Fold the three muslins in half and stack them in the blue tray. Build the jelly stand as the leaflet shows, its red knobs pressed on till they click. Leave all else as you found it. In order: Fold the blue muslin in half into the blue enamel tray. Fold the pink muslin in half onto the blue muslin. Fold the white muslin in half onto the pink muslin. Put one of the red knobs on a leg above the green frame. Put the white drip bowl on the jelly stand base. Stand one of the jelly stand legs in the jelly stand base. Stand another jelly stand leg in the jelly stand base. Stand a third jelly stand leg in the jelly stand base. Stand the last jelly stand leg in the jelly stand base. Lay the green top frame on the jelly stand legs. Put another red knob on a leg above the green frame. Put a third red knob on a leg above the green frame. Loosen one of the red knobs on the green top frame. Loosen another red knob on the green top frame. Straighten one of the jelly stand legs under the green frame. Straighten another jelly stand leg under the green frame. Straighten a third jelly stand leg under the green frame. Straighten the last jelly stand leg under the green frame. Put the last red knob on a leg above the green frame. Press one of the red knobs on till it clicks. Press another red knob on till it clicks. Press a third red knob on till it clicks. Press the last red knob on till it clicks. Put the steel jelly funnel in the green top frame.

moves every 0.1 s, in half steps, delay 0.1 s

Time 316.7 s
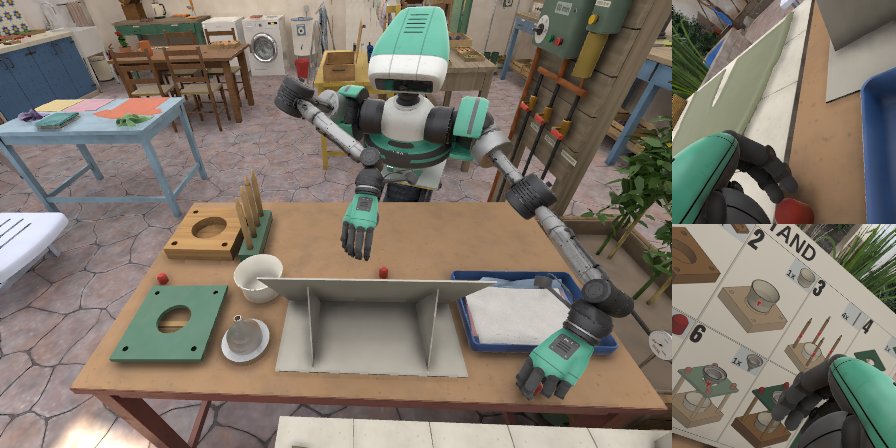C539 R516637392495598480475479406023t515528625i521566625m504566625r487566622l472568610e468573487 L596668325498598483587510548027t515476624i524433625m506434625r490460566l479461560e626623426

Lt500496500i500505500m500505500
Lt500496500i500505500m500505500
Lt499500500i500505500m501500500
Lt500498500i500501500m500501500
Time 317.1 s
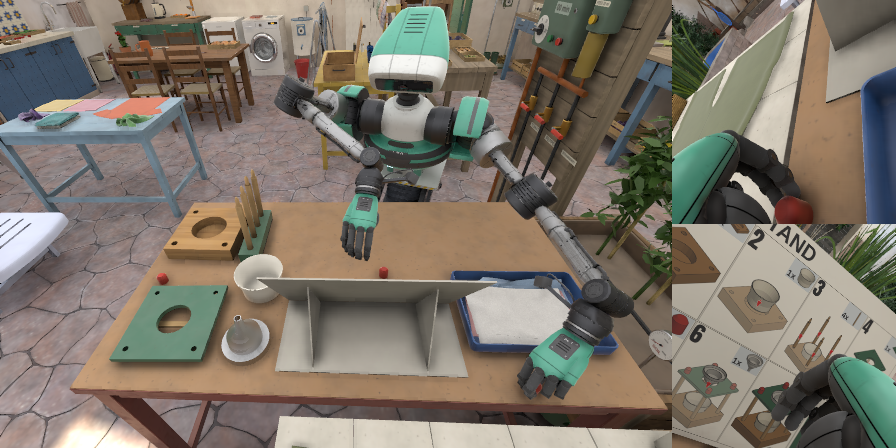C539 R516637392495598480475479406023t515528625i521566625m504566625r487566622l472568610e468573487 L596668325498598483587510548021t515474625i524439626m506437626r490460566l479461560e626623426

Lt501491498i499503499m500504498r500500498l500500499
Lt502483496i499505498m499508497r500500497l500500497
Li499506498m500507497r500500497
Lt501485496i499507498m500508497r500500497l501500497
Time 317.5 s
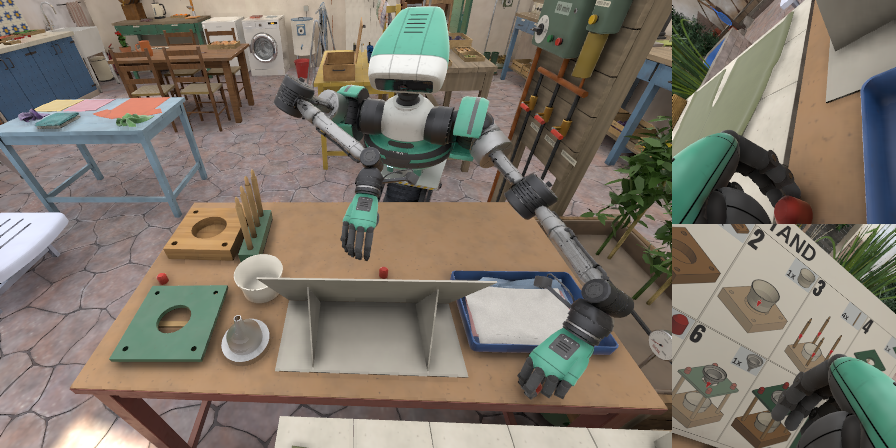C539 R516637392495598480475479406023t515528625i521566625m504566625r487566622l472568610e468573487 L596668325498598483587510548018t515471624i524439625m506438625r490460564l479461558e626623426

Lr500500497
Lr500500497l501499498
Lr500500497l500500498
hold
Lt501484495i499507497r500499497l500500498
R500498500 L500496500i499508497m499509497l500499498
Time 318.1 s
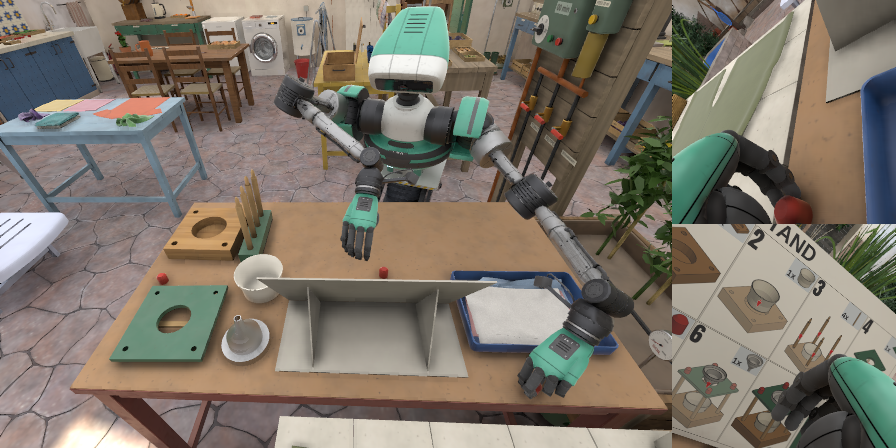C539 R516637392495598480475479406023t515528625i521566625m504566625r487566622l472568610e468573487 L596668325498598483587510548017t515471624i524439625m506438625r490460559l479461553e626623426

R496490501498498501500 L500486500
R493480505494496500500 L500470500t502484495r499499499l500499499
R488466507489494500500 L501450502l500499499
R484458508487492501500 L500432504
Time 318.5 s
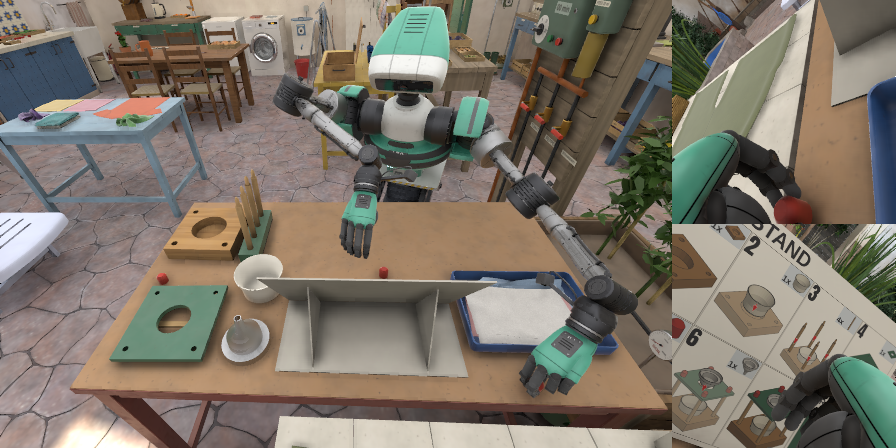C539 R514633393495597476477476406023t515528625i521566625m504566625r487566622l472568610e466572490 L596663325498598483587510548017t516471624i524440625m506439626r490459557l478459552e626622425

R480450510485490501500 L498414511r500499499l500499499
R480446510485488501500 L499404520
R480444510483488500500 L499408530e543480511
R479446508483488500500 L500416539501498502500
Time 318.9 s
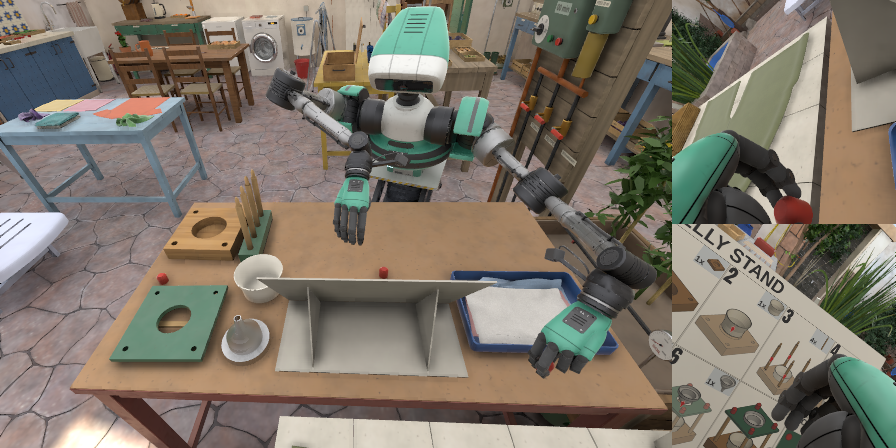C539 R510623394496594466485465407023t515528625i521566625m504566625r487566622l472568610e460570497 L596645329498598482587510548017t516471624i524440625m506439625r490458556l478458551e632618427

R478446509483488500500 L499432552501492502500
R478446509485488501500 L495446564501486502500t501482495i498508498m500509496r500499499
R478446510485488501500 L492456580502482499500t501480493i498509497m500510495
R479446508484490502500 L488460592503482501500
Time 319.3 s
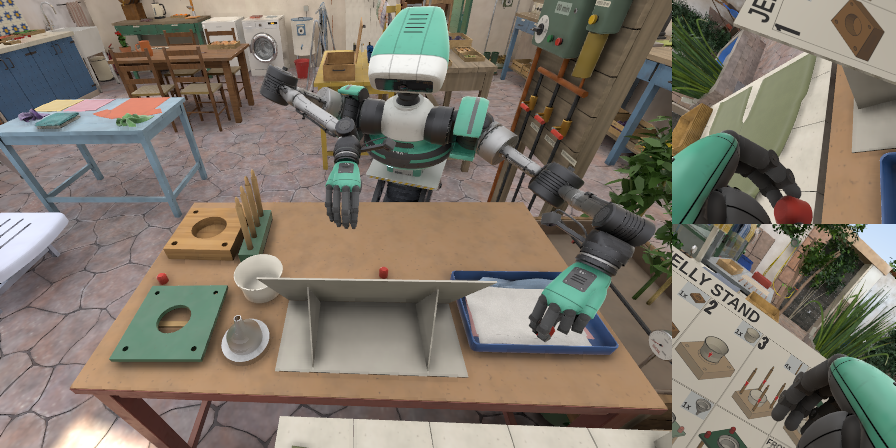C539 R506612395499589455493455411023t515528625i521566625m504566625r487566622l472568610e454570505 L595633341499598482582511556017t516471624i524440625m506439625r490457556l478458551e646618433

R479448508483490500500e479498536 L485466600501482502500m500510496
R481450507485490499500 L484472603501484502500
R479452508485490501500 L483478601502484499500
R481456507487490501500 L483482596503484501500
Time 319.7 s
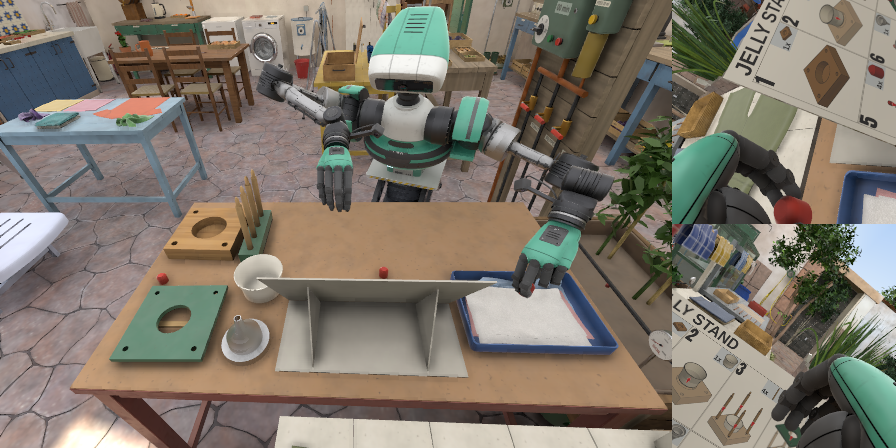C539 R502601396502584446499446416023t515528625i521566625m504566625r487566622l472568610e450570512 L593627362502598482575511565017t515471624i524440625m506439625r490457556l478458551e660615444

R483458506487490501500 L482484593503484501500
R483458506487492501500 L480486593503484501500
R483460506487492501500 L478488592502484499500
R485464506489492500500 L476490593500484500500
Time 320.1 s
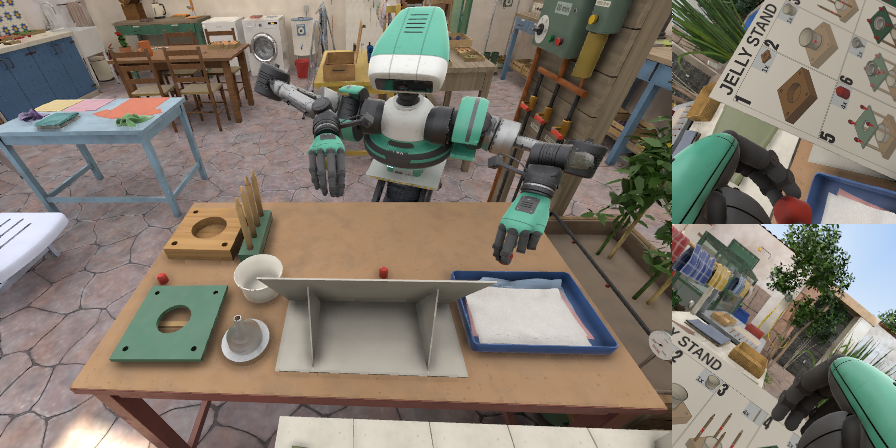C539 R499593398505579439504439421023t515528625i521566625m504566625r487566622l472568610e447571517 L589625381504598483567510574017t515471624i524440625m506439625r490457556l478458551e668608453

R487468505490492502500 L475492585501486502500
R489472504490494502500 L477494575503488501500
R493480503492496501500 L483496556503492501500
R494488502496496500500 L487498539500494500500
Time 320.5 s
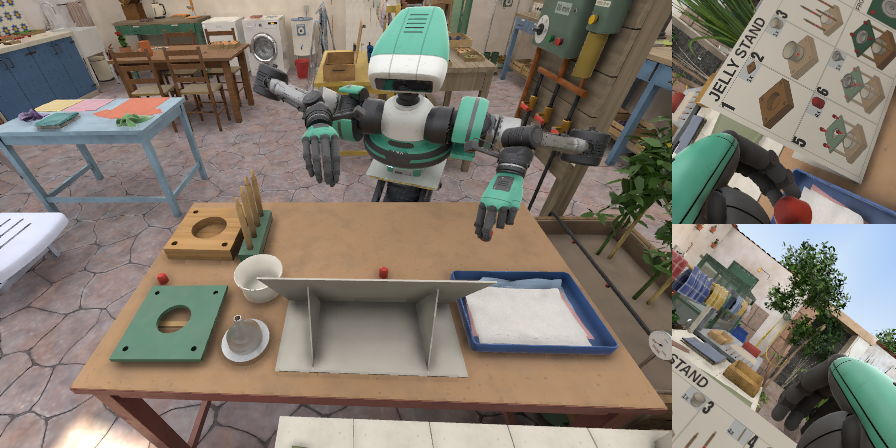C539 R497587398507575434509434426023t515528625i521566625m504566625r487566622l472568610e446572520 L585624396505598483560511579017t515471624i524440625m506439625r490457556l478458551e671605457

L495500519
L498498507
hold
hold
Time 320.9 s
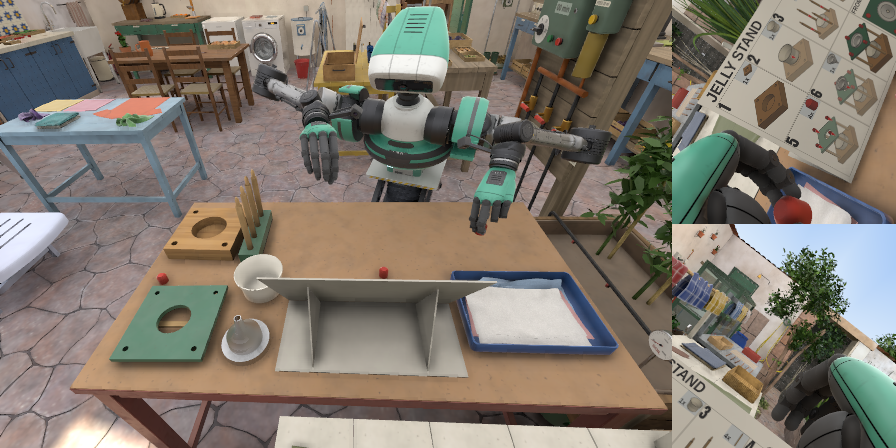C539 R497586398508574434509433426023t515528625i521566625m504566625r487566622l472568610e445572521 L584623398505598483559511580017t515471624i524440625m506439625r490457556l478458551e671604458

L500500500502500499500
hold
R500498500
hold
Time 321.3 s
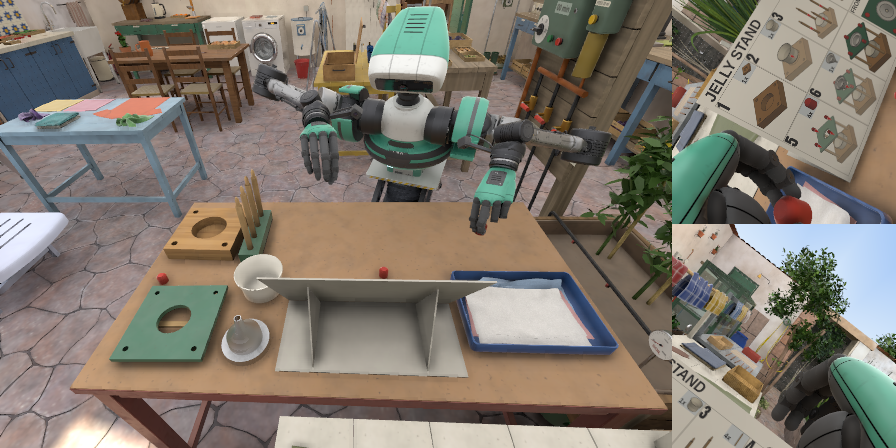C539 R497586398508574434509433426023t515528625i521566625m504566625r487566622l472568610e445572521 L584624398505599484559510580017t515471624i524440625m506439625r490457556l478458551e671605457

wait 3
R503500501499500498500
R505500502502500493500
R510502503505498485500
R517502504507498478500e503494501
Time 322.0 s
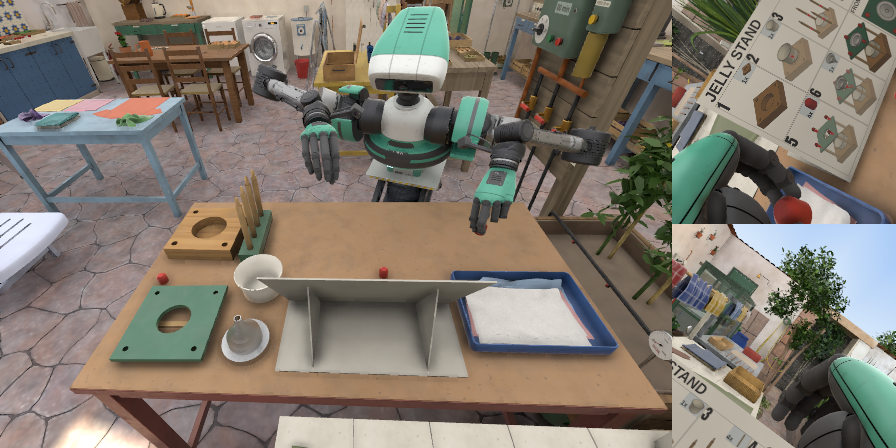C539 R498586399512575435506434425023t515528625i521566625m504566625r487566622l472568610e445572521 L584624398505599484559510580017t515471624i524440625m506439625r490457556l478458551e671605457

R522502507510496470500e502496499
R529498508512496463500e501500497
R531496509514494454500e499506496
R536494510518494446500e499506496
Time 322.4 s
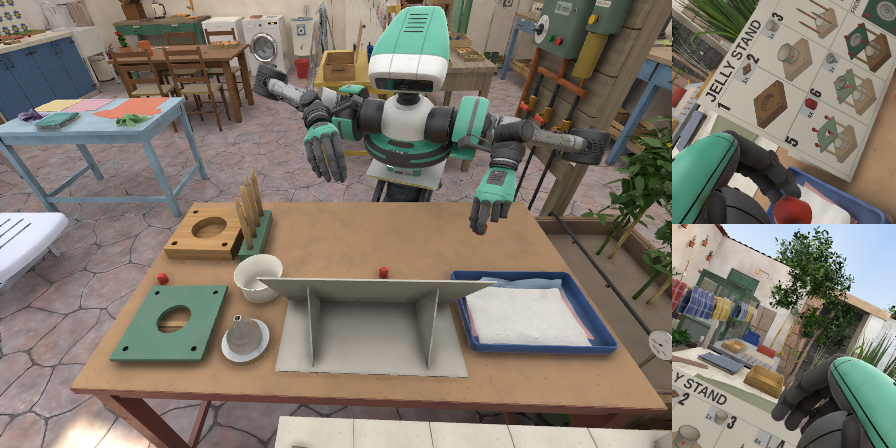C539 R503587400529575440495439421023t515528625i521566625m504566625r487566622l472568610e445572520 L584624398505599484559510580017t515471624i524440625m506439625r490457556l478458551e671604457

R538486511519494439500e499506496
R542480514522494434500e499506496
R543474516525494426500e497508497
R540464515527494419500e496510495 Lt502480494m500511495
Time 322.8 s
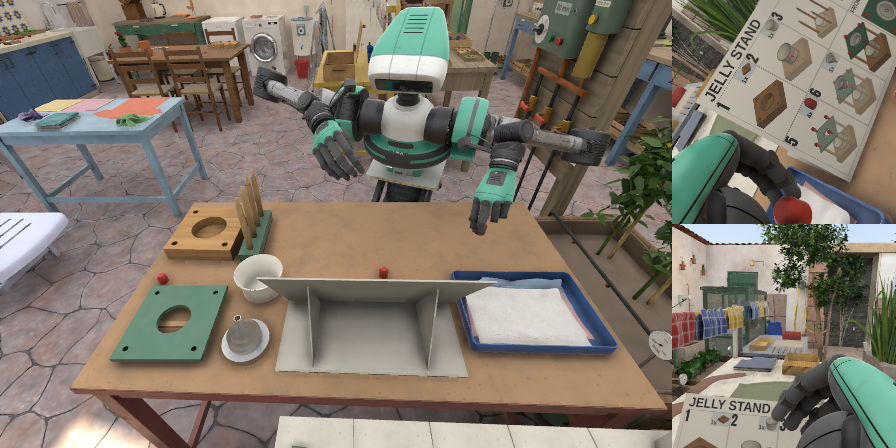C539 R513584403562562452475457413023t515528625i521566625m504566625r487566622l472568610e445573520 L584624398505599484559510580017t515471624i524440625m506439625r490457556l478458551e671605457

R537456512529494414500e497510493
R530448510533496408500e498508494
R522440507535496403500e498508494
R510434505536496398500e496512495
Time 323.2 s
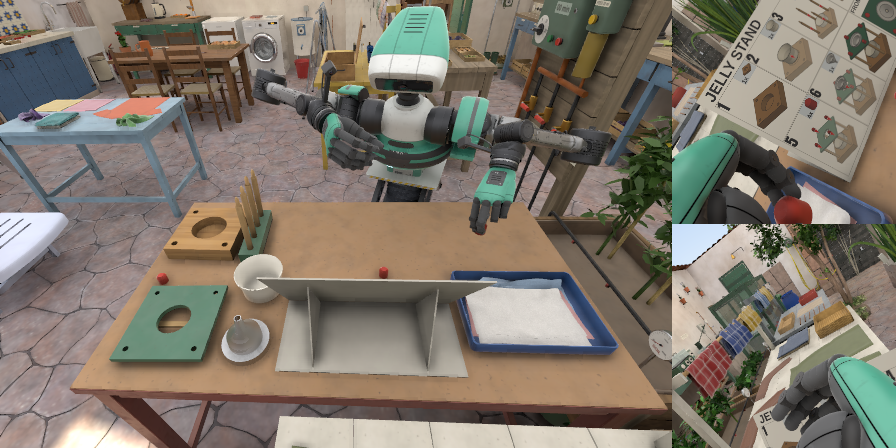C539 R521571406592515465464503407023t515528625i521566625m504566625r487566622l472568610e444575518 L584624398505599484559510580017t516471624i524440625m507439625r490457556l478458551e671605457

R497428499538496393500e496512495
R483430494541496390500e495516493
R468432489542496387500
R455440483542496387500
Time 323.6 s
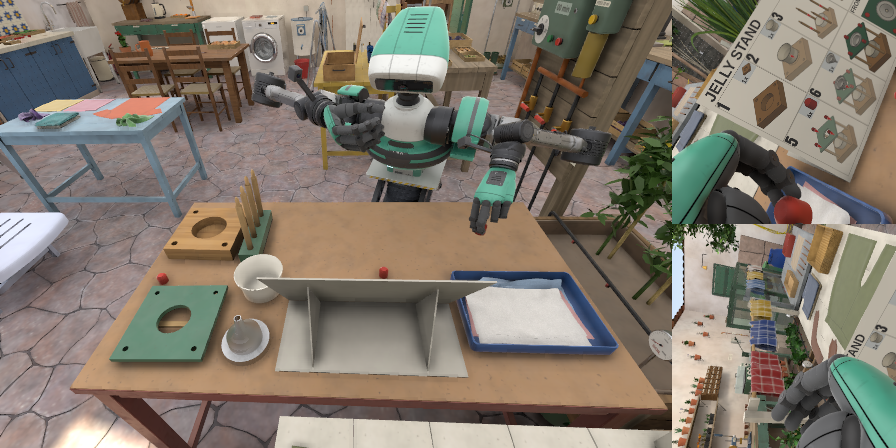C539 R518555405582456463488550414023t515528625i521566625m504566625r487566622l472568610e444578517 L584624398505599484559510580017t516471624i524440625m507439625r490457556l478458551e671605457

R443450479543498385500
R434464474545498384500e497510497
R426478470547498381500e496514495
R423496467547498383500e495518493
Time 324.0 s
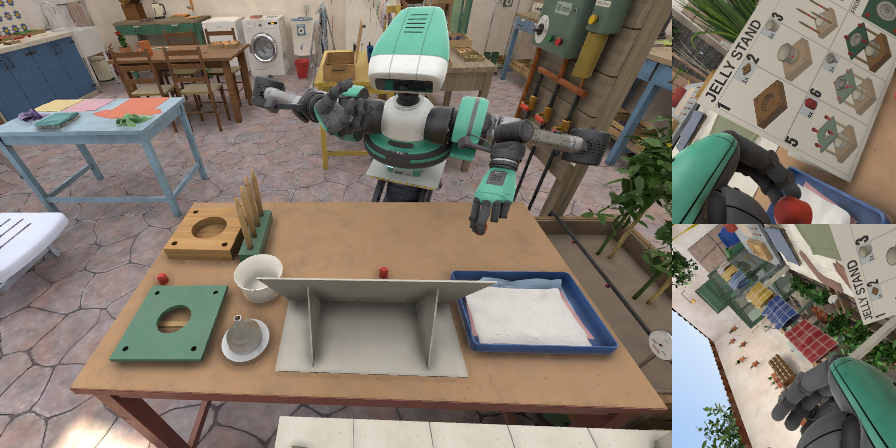C539 R504545399530424443539564434023t515528625i521566625m504566625r487566622l472568610e443580516 L584623398505599484559510580017t516471624i524440625m507439625r490457556l478458551e671605457

R424514469547500383500e496516495
R429530472548500385500
R434544474547502388500
R445554478546502390500
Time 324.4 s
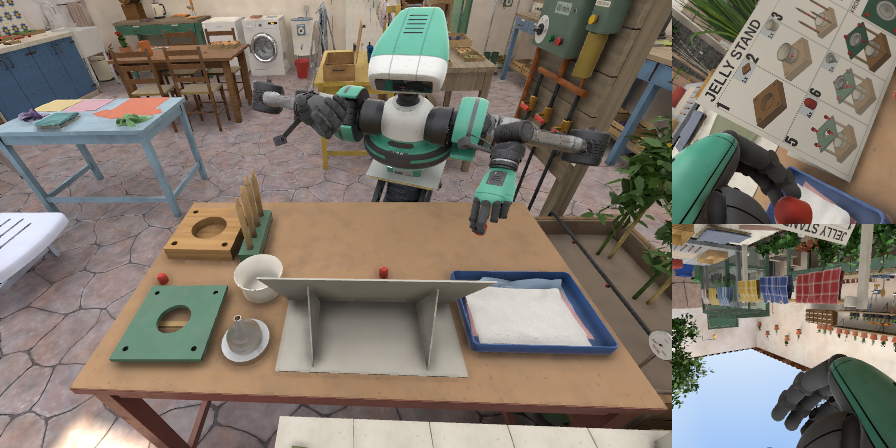C539 R489549392480441422577539451023t515528625i521566625m504566625r487566622l472568610e442582516 L584624398505599484559510580017t516471624i524440625m507439625r490457556l478458551e671605457

R456564485545504393500
R468570489546504397500e496516495
R481574495546504401500 Lt503480494
R492574501545504406500
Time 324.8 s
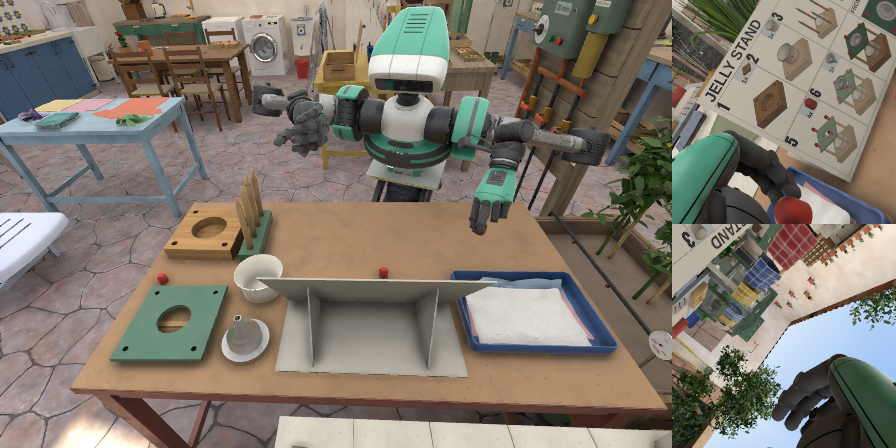C539 R479566389453504412587485453023t515528625i521566625m504566625r487566622l472568610e442585515 L584623398505598483559510580017t516471624i524440625m507439625r490457556l478458551e671604457

R502574506543506413500
R510566509541506418500
R518562512541506422500
R522554517539506429500e499502498
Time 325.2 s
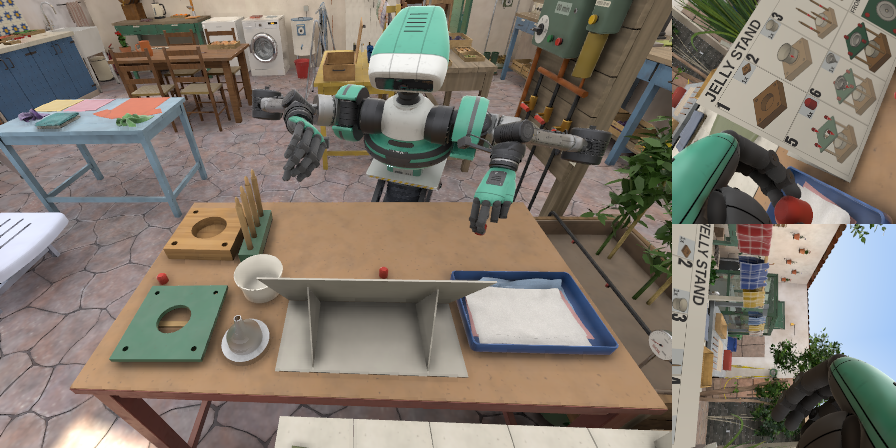C539 R480580390464549420570457443023t515528625i521566625m504566625r487566622l472568610e441587514 L584624398505599484559510580017t517471624i524440625m507439625r490457556l478458551e671604457

R524544519536506437500
R527536520532506445500
R526532518530504450500
R524524517527504458500
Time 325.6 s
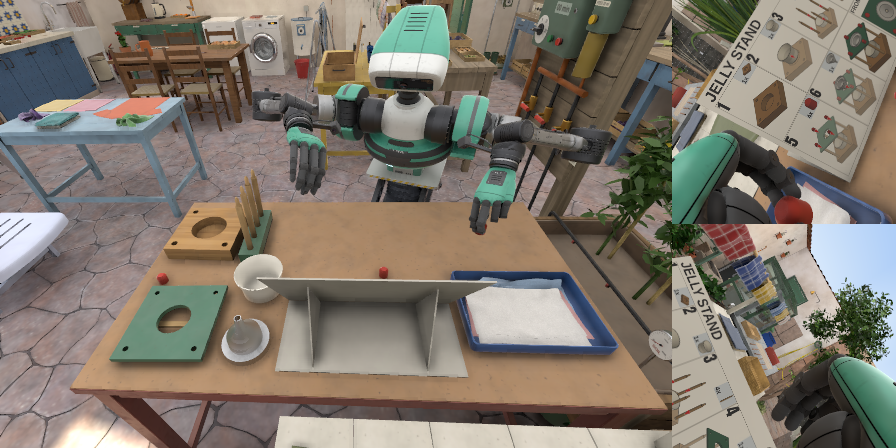C539 R487591395493579439544448427023t515528625i521566625m504566625r487566622l472568610e441589513 L584624398505599484559510580017t517471624i524440625m507439625r490457556l478458551e671604457

R519518516521504466500e499498503
R517512515518502474500
R512508510514502480500
R508504505508500486500
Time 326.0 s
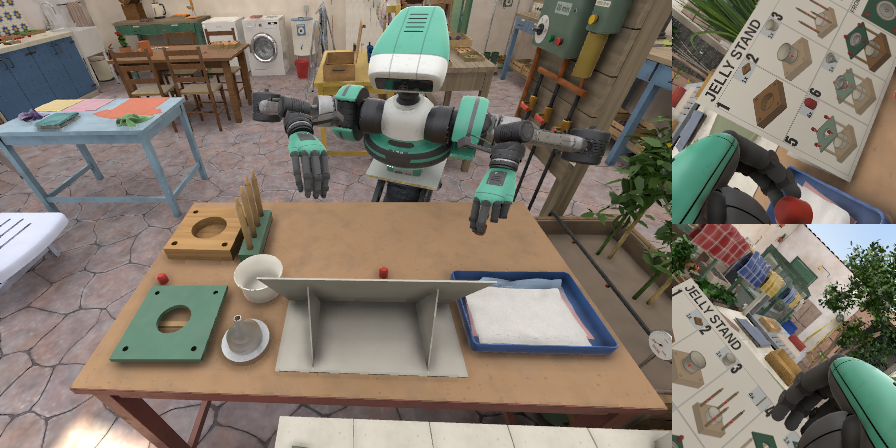C539 R491594398509586450532450419023t515528625i521566625m504566625r487566622l472568610e441589513 L584624398505599484559510580017t517471624i524440625m507439625r490457556l478458551e671604457

R505504502504500494500
R501500502
hold
hold
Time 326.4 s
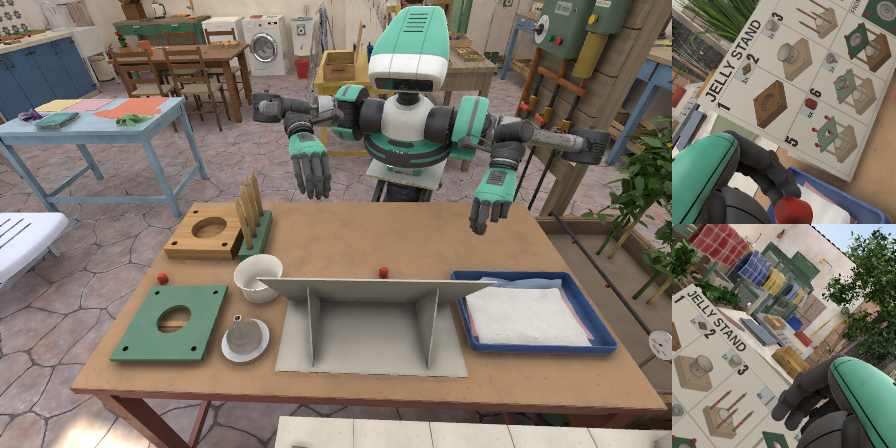C539 R492595398511587452530451418023t515528625i521566625m504566625r487566622l472568610e441589513 L584624398505599484559510580017t517471624i524440625m507439625r490457556l478458551e671604457

hold
B500498501
B500493503
B501485507
B502476510
